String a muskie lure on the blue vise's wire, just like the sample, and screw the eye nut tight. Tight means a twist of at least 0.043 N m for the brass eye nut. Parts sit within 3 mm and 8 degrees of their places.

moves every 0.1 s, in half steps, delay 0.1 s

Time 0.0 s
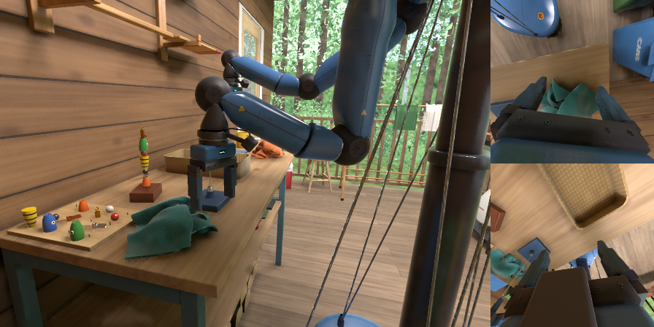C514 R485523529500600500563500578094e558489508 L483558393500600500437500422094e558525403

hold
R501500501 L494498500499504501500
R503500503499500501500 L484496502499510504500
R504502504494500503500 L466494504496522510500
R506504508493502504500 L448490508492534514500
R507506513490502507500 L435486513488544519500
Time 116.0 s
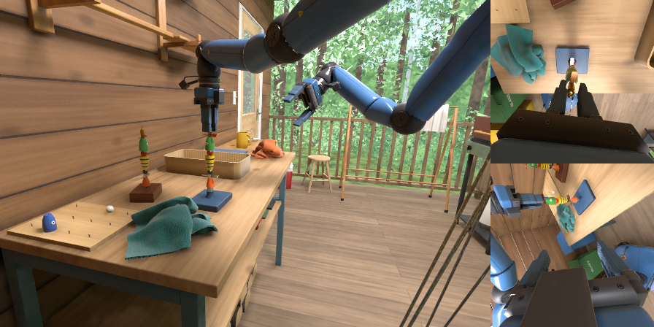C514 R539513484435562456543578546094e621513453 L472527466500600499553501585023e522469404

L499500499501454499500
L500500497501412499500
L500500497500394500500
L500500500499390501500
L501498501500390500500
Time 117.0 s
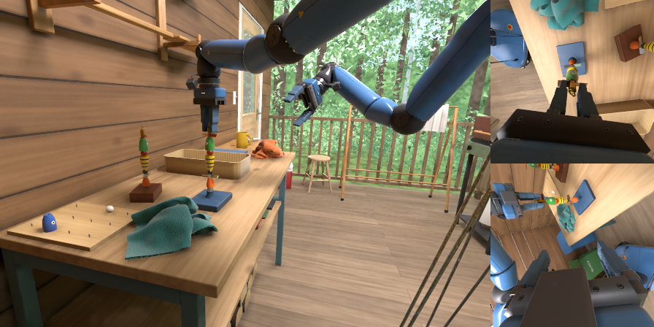C514 R539513484435562456543578546094e621513453 L472527466500600500414500552022e522470403

L501500499500392500500
L500498500500390500500
L500500500500390500500
L500498500500390500500
L501500499500390500500
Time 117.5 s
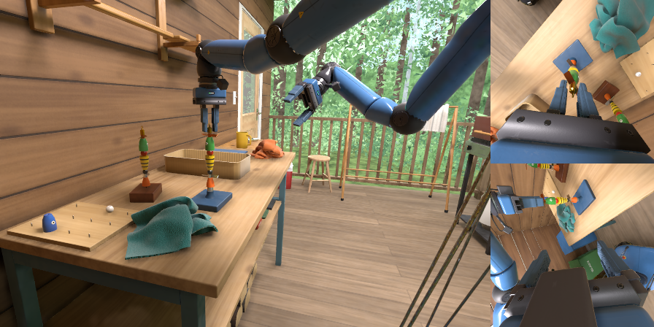C514 R539513484435562456543578546094e621513453 L472527466500600500418500443022e522470403

L501500499500392500500
L500498500500392500500
L500498500501390499500
L500498500501390499500
L500500500500390500500
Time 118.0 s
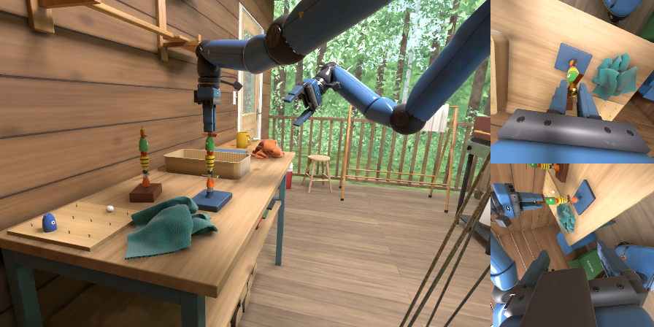C514 R539513484435562456543578546094e621513453 L472527466500600500497500400022e522470403

L500498500500392500500
L501500499500392500500
L500500497500390500500
L500500500500390500500
L500498500500390500500
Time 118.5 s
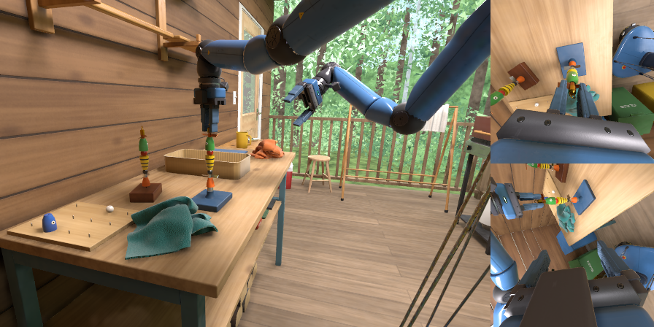C514 R539513484435562456543578546094e621513453 L472527466500600500590500456022e522470403

L500498500500394500486
L500500500500414500500
L500500500500438500500
L501498499500466500500
hold
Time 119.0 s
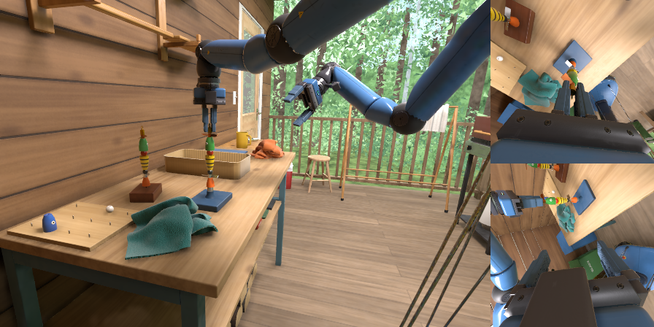C514 R539513484435562456543578546094e621513453 L471527466500600500594500533013e522470403

hold
L503498500500500500494
hold
hold
L503498500500548500500
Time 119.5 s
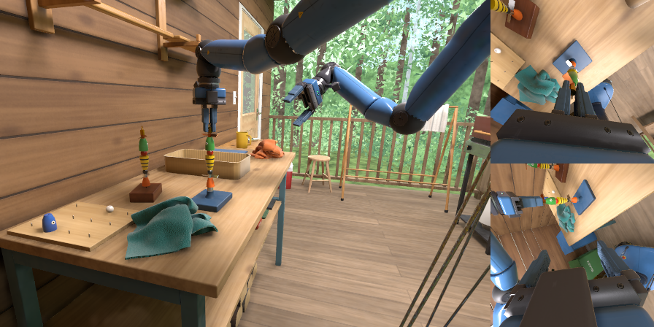C514 R539513484435562456543578546094e621513453 L471527466500600500594500535013e522470403

L503498500500594500500
L503498500500608500500
L501498499500608500500
L501498499500610500500
L500498500500610500500
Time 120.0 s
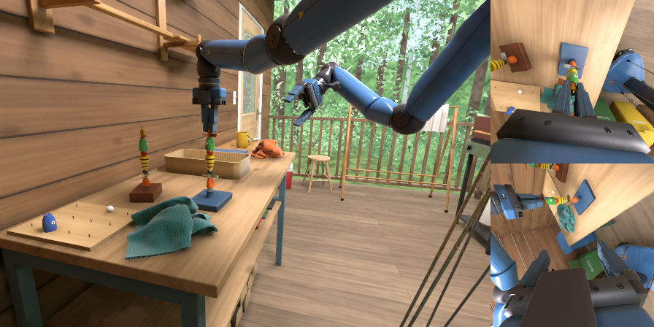C514 R539513484435562456543578546094e621513453 L472527466500600500587500451013e522471403

L500498500500610500500
L499498501501610501500
L499498501500608500500
L499498501500608500500
L497498503501610501500
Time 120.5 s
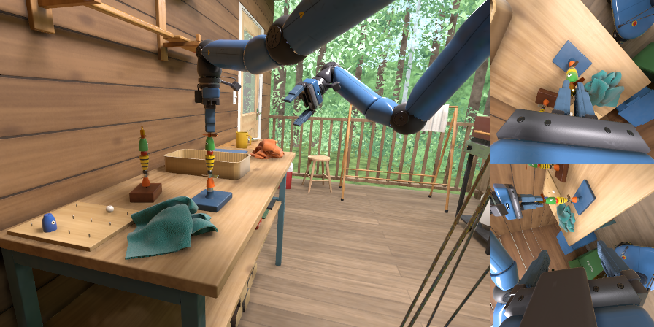C514 R539512484435562456543578546094e621513453 L472527465500600500512500401013e522470403

L497498503501610501500
L499498504500610500500
L499498504500610500500
L499498504503610500500
L500498506503610500500
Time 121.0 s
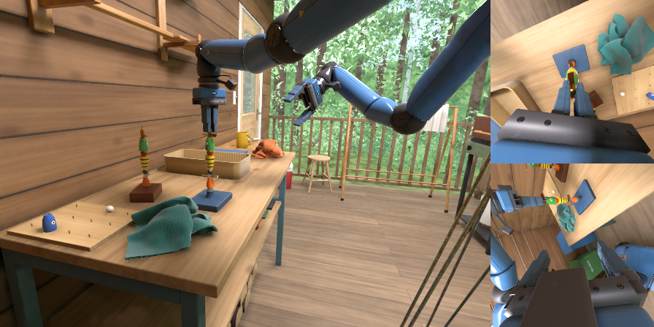C514 R539512484435562456543578546094e621513453 L472527465500600499420500439013e522470403

L500498506501610501500
L500498506501610501500
L500498506500610500500
L503498506500610500500
L503498506501610499500
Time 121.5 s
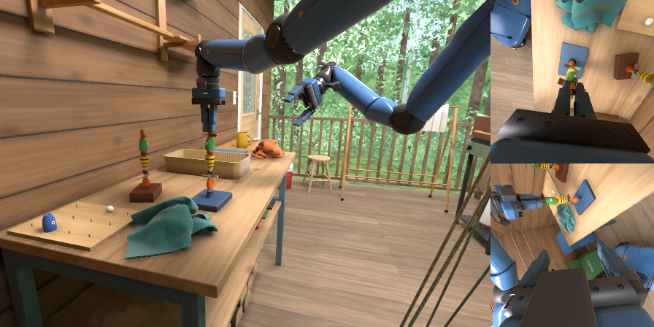C514 R539512484435562456543578546094e621513453 L471527465500600499408500538013e522470403

L503498506501610499500
L504498504503608500500
L504498504501608501500
L503498503500610500500
L503498503500608500510
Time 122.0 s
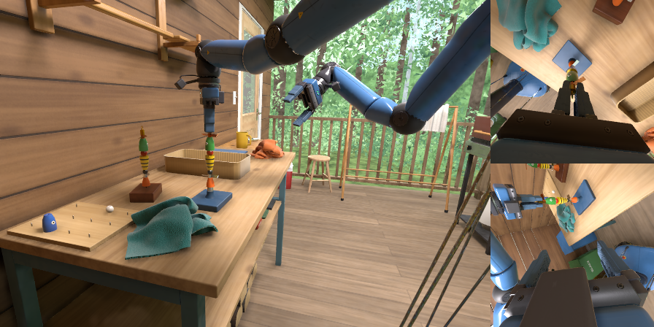C514 R539513484435562456543578546094e621513453 L471527465500600500486500599013e522470403

L503498503500588500509
L503498503500564500500
L503498503501534499500
L501500501500502500500
L501500499500454500500
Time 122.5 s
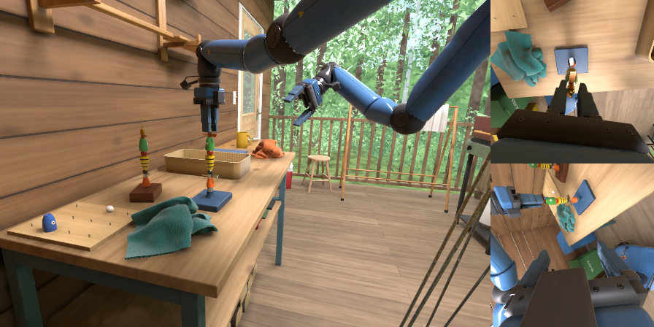C514 R539513484435562456543578546094e621513453 L472527466500600500554500584023e522470403

L500500497500412500500
L499500499500394500500
L500498500500390500500
L501498499500390500500
L501500499500390500500
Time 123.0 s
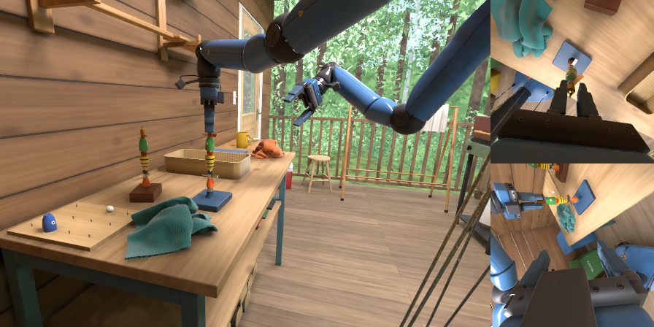C514 R539513484435562456543578546094e621513453 L472527466500600500481500598022e522470404

L500500500500390500500
L500498500500392500500
L500498500500392500500
L501500499500390500500
L501500499500390500500
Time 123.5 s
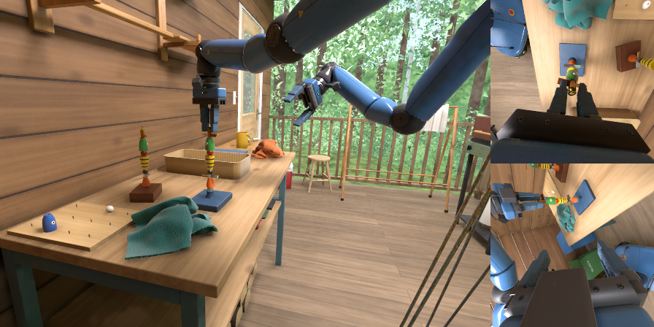C514 R539513484435562456543578546094e621513453 L472527466500600500406500534022e522470403

L500500500500390500500
L500498500500390500500
L500498500500392500500
L500500500500392500500
L500500500500390500500
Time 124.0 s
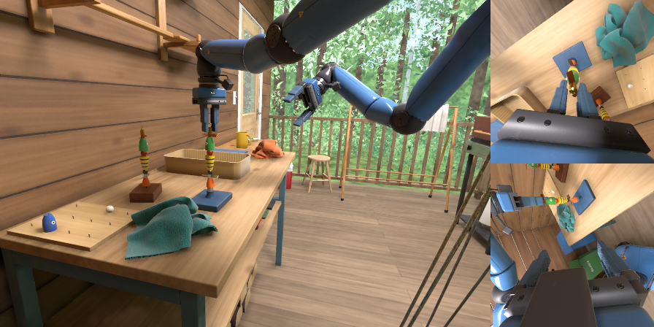C514 R539513484435562456543578546094e621513453 L472527466500600500424500436022e522470403

L501498499500390500500
L501498499500390500500
L500500500500390500500
L500500500500390500500
L500498500501392501500
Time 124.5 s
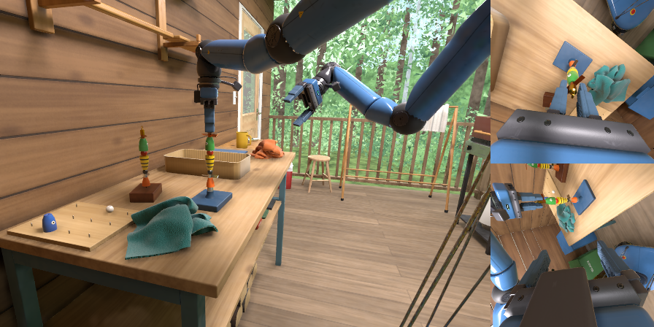C514 R539513484435562456543578546094e621513453 L472527466500600500518500402022e522470403

L500498500501392501500
L501500499500390500500
L501500499500390500500
L500498500500390500500
L500498500500394500487
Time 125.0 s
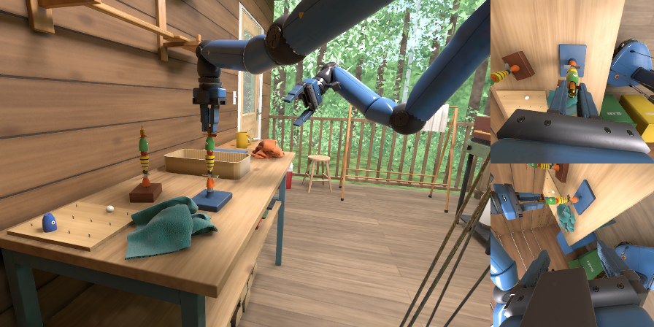C514 R539513484435562456543578546094e621513453 L472527466500600500594500465022e522470403

L500498500500414500500
L501500499500438500500
L500500500500466500500
hold
L503500500
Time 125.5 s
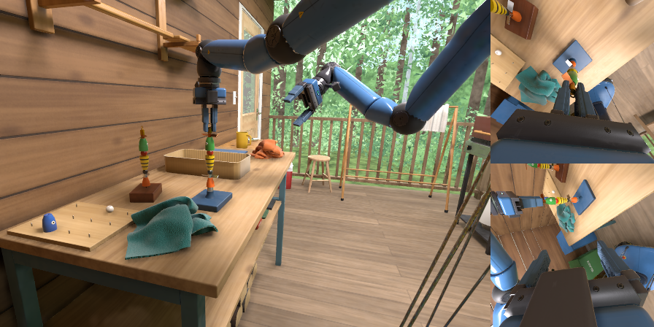C514 R539513484435562456543578546094e621513453 L471527466500600500594500535013e522470403

L503500500500500500500
L503500500500500500494
hold
hold
L503500500500544500500
L503500500500588500500
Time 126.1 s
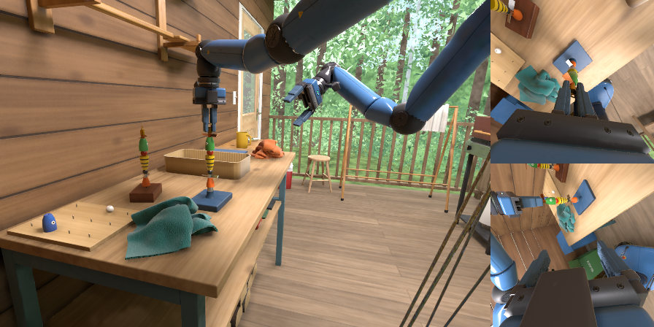C514 R539513484435562456543578546094e621513453 L471527466500600500595500531013e522470403

L503500500500604500500
L503500500500604500500
L500500500500604500500
L500500500500604500500
L500500500500602500500
